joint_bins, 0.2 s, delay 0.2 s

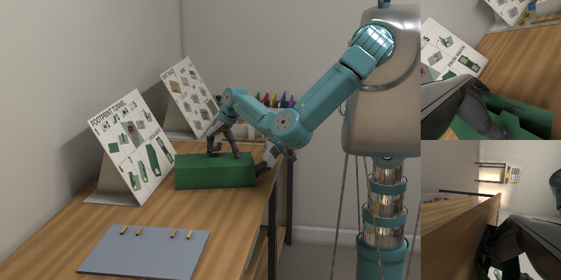R joints 40 5 -83 72 15 -11 -36, 424 164 16, 72 34 -61, -34 93 12, 0, tips 12 39 124, 16 58 125, 7 44 73. L joints 41 22 -44 88 27 -79 30, 520 146 74, -19 4 -98, -96 18 19, 66, tips 16 7 123, 15 -103 124, 6 -44 74. Torso joints 371. Base. Camera -154 1827 733, 37 -87 -32, -92 -38 -3

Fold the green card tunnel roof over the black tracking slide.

128 128 128 128 128 128 128 0 128 128 128 128 128 128 128 128 128 128 128 128 128 128 128 128 159 128 128 128 128 130 128 128 128 128 128 128 128 128
